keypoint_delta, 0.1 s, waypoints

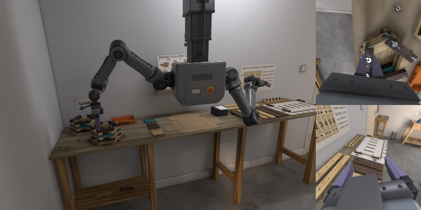R 898 343 1635, 79 36 49, 59 -25 -77, 94. L -431 474 1220, 0 100 0, -15 0 99, 15. Base. Camera 620, -1 28 96, 100 5 0

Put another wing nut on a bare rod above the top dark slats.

R500501499 L498507501505500491496499507 B500500500
